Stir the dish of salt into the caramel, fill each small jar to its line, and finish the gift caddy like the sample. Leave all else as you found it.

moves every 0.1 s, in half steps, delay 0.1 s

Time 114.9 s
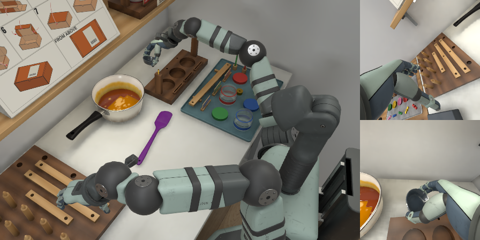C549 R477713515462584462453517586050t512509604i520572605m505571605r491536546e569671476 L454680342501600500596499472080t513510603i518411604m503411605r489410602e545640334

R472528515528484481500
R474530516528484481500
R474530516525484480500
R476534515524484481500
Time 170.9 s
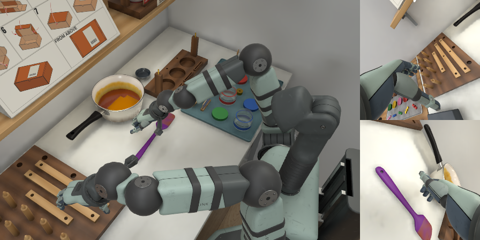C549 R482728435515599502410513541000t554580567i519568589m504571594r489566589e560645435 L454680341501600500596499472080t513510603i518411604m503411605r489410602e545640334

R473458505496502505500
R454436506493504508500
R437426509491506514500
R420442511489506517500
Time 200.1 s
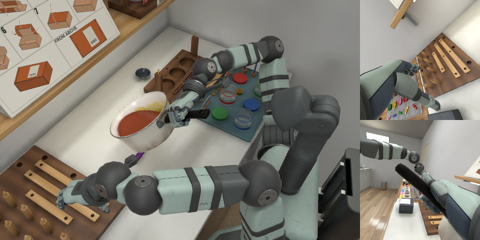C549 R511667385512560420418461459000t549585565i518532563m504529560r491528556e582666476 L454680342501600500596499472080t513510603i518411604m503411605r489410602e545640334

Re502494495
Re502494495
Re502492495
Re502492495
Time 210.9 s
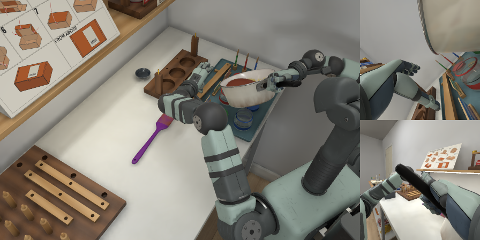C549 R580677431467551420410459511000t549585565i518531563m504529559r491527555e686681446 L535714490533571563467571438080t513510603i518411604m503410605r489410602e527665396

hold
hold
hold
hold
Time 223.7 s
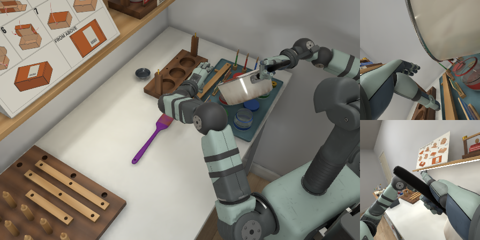C549 R574669438473533410405475519000t551584566i518531562m504529557r490528552e677679451 L535714490533571563467571438080t513510603i518411604m503410605r489410602e528665396

hold
Rm500503493
R498494496
R498494496507500501500
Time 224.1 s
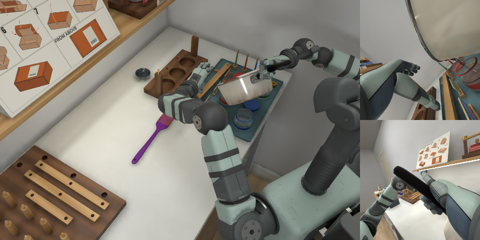C549 R574669438473533410405475519000t551584566i518531562m504529557r490528552e677679451 L535714490533571563467571438080t513510603i518411604m503411605r489410602e528665396

R499494498m501503493
hold
hold
hold
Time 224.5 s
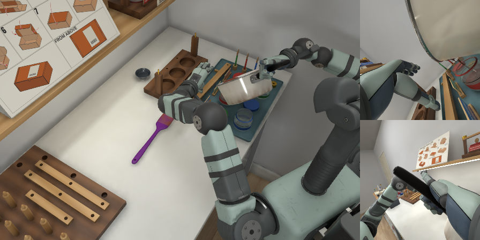C549 R573668438473533410405475520000t551583566i518531562m504529557r490528552e676679452 L535714490533571563467571438080t513510603i518411604m503411605r489410602e528665396

R499494498507500501500m501503493r500503495
hold
R499494498
R499492498509500500500
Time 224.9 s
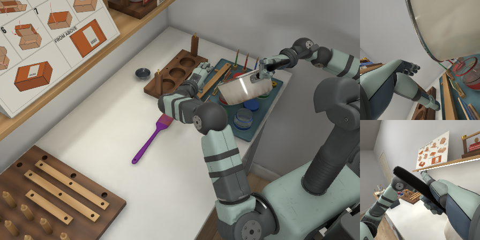C549 R573668438473532409405476520000t551583566i518531562m504528557r490528552e676679452 L535714490533571563467571438080t513510603i518411604m503411605r489410602e528665396

hold
hold
Ri501502492
hold
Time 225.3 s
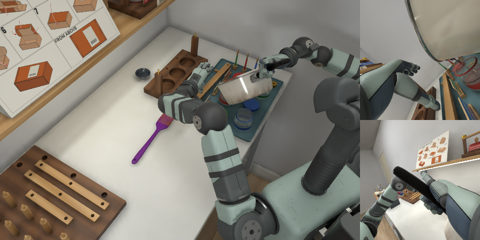C549 R573668438473532409405476520000t551583566i518531562m504528556r490528552e676679452 L535714490533571563467571438080t513510603i518411604m503411605r489410602e528665396

hold
hold
hold
hold
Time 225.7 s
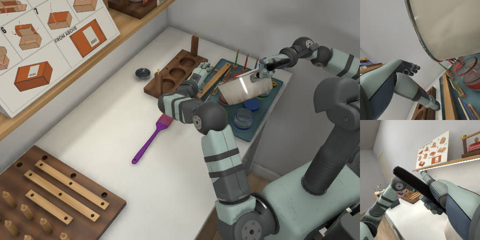C549 R573668438473532409405476520000t551583566i518531562m504528556r490528552e676679452 L535714490533571563467571438080t513510603i518411604m503411605r489410602e528665396

hold
R500494496507500501500
hold
R498494496507500501500
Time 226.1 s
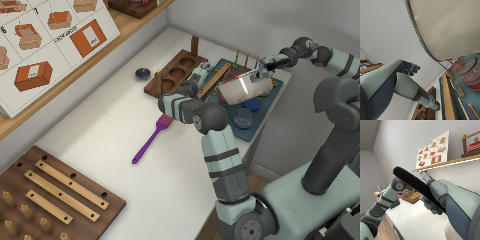C549 R573668438473532409405477520000t551583566i518531562m504528556r490528552e676679452 L535714490533571563467571438080t513510603i518411604m503410605r489410602e528665396

hold
hold
R501496497507500501500
hold
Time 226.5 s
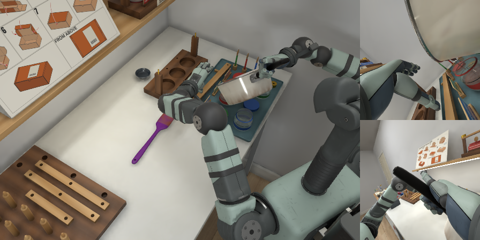C549 R573668438473531409405477520000t551583566i518531562m504528556r490528552e676679452 L535714490533571563467571438080t513510603i518411604m503411605r489410602e528665396

R500494496507500501500
hold
Rm500503493
hold
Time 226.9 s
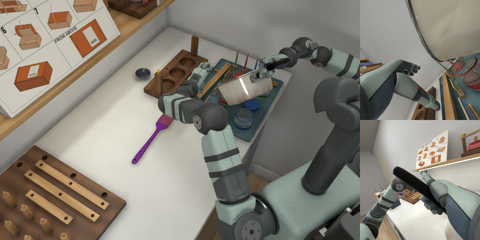C549 R573668438473530409405477520000t551583566i518531562m504528556r490528552e676679452 L535714490533571563467571438080t513510603i518411604m503411605r489410602e528665396

hold
hold
hold
Rr500502495
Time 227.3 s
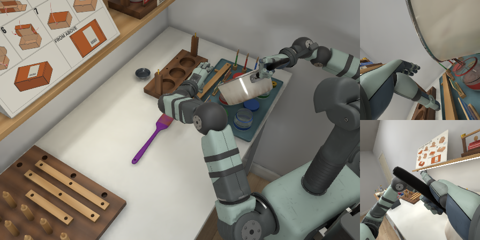C549 R573668438473530409405477520000t551583566i518531562m503528556r490528552e676679452 L535714490533571563467571438080t513510603i518411604m503410605r489410602e528665396

hold
R499494498
R500494500507500501500
R500492500506500499500
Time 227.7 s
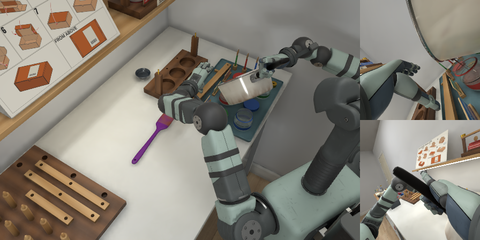C549 R573667439473530409405477520000t551583566i518531561m503528556r490527551e676679452 L535714490533571563467571438080t513510603i518411604m503410605r489410602e528665396

Rr500502495
Rm501503493
hold
hold
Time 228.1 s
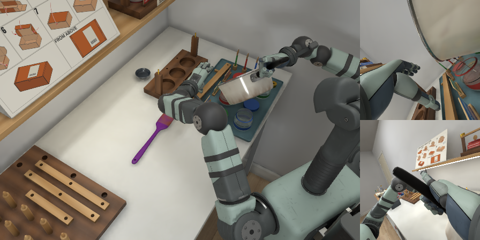C549 R573667439474530408405479521000t551583566i518531561m503528556r490527551e675679452 L535714490533571563467571438080t513510603i518411604m503410605r489410602e528665396

hold
hold
hold
hold
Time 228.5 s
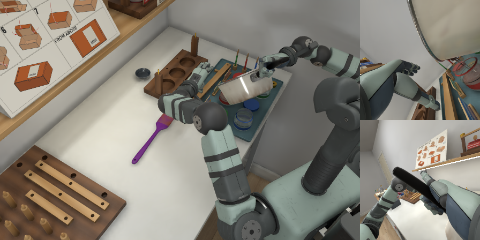C549 R573667439474530408405478521000t552583566i518531561m504528556r490527551e675679452 L535714490533571563467571438080t513510603i518411604m503410605r489410602e528665396

R499494498507500501500
R496492497506500499500
hold
R498494496507500501500r500503495
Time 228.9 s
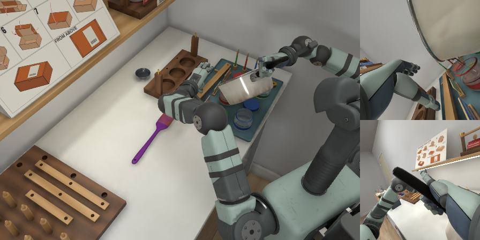C549 R573667439474529408404479521000t552583566i518531561m504528556r490527551e675679452 L535714490533571563467571438080t513510603i518411604m503410605r489410602e528665396

hold
hold
hold
hold
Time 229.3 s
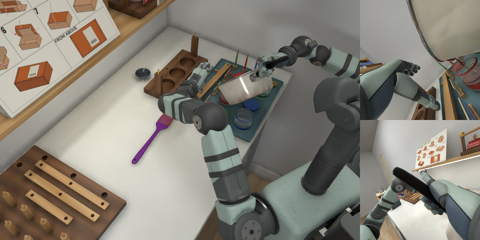C549 R573667439474529408404479521000t552583566i518531561m504528556r490527551e675679453 L535714490533571563467571438080t513510603i518411604m503411605r489410602e528665396

hold
hold
hold
R501496497507500501500
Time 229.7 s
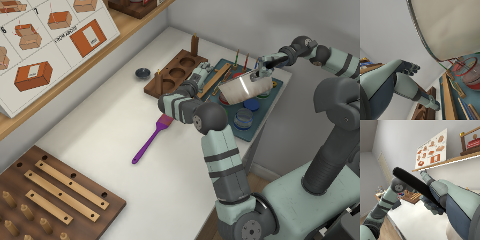C549 R573667439474529408404479521000t552583566i518531561m504528556r490527551e675679453 L535714490533571563467571438080t513510603i518411604m503411605r489410602e528665396

hold
hold
R498494496
hold
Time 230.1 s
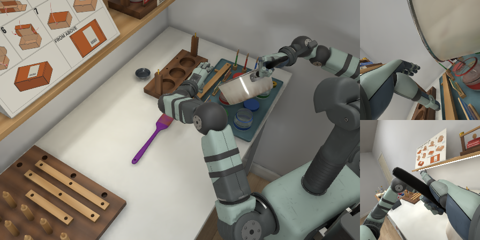C549 R573667439474528408404480521000t552583566i518531561m504528556r490527551e675679453 L535714490533571563467571438080t513510603i518411604m503411605r489410602e528665396

hold
R500496496
hold
hold
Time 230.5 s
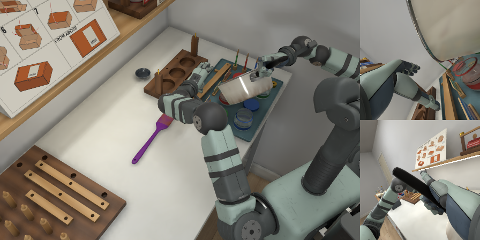C549 R573667439474528408404480521000t552583566i518531561m504528556r490527551e675679453 L535714490533571563467571438080t513510603i518411604m503411605r489410602e528665396

hold
R498494496507500501500
R496492497506500499500
hold
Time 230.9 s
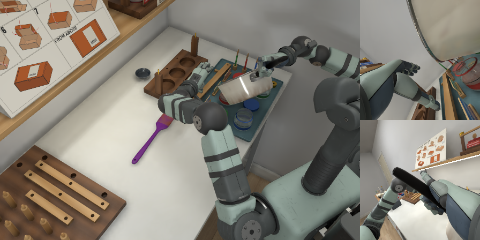C549 R572667439474528408404480521000t552583566i518531561m504528556r490527550e675679453 L535714490533571563467571438080t513510603i518411604m503410605r489410602e528665396

R498494496507500501500m501503493
hold
Rr500502495
hold
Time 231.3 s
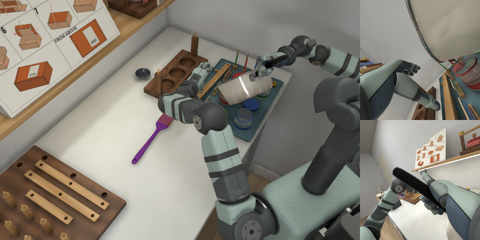C549 R572666439474527407404481521000t552583566i518531561m504528555r490527550e674679453 L535714490533571563467571438080t513510603i518411604m503411605r489410602e528665396

hold
hold
hold
R501496497507500501500
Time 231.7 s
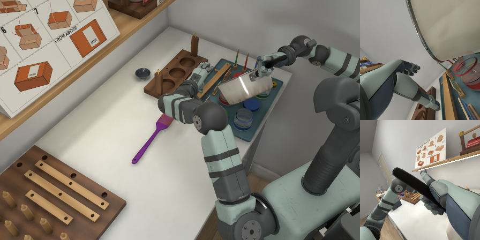C549 R572666439474527407404481521000t552583566i518531561m504528555r490527550e674679453 L535714490533571563467571438080t513510603i518411604m503411605r489410602e528665396

R502496499
hold
hold
hold
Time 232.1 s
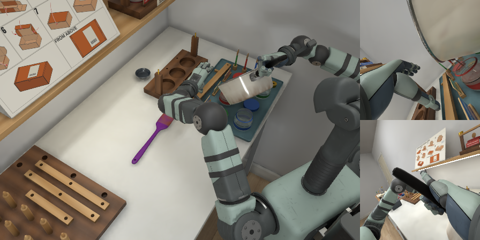C549 R572666440474527407404481521000t552583566i518531561m504528555r490527550e674679453 L535714490533571563467571438080t513510603i518411604m503410605r489410602e528665396

hold
hold
hold
hold
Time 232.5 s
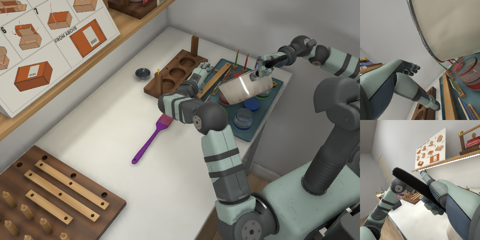C549 R572666440474527407404481521000t552583566i518531561m504528555r490527550e674679453 L535714490533571563467571438080t513510603i518411604m503410605r489410602e528665396

R498496496506500499500
hold
hold
hold
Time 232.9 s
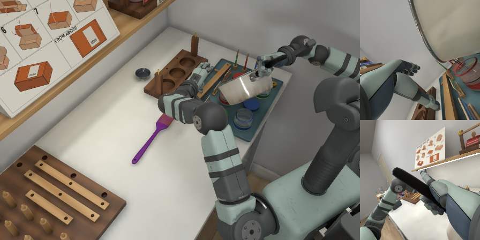C549 R572667440474526407404482521000t552583566i518531561m504528555r490527550e674679453 L535714490533571563467571438080t513510603i518411604m503411605r489410602e528665396

hold
hold
hold
hold
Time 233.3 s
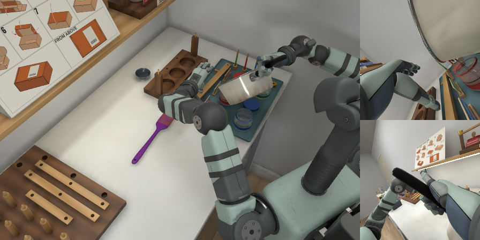C549 R572667440474526407404482521000t552583566i518531561m504528555r490527550e674679453 L535714490533571563467571438080t513510603i518411604m503411605r489410602e528665396

R504502486514500504500
R510508477517500507500
R513510473520500508500
R513512473522500507500
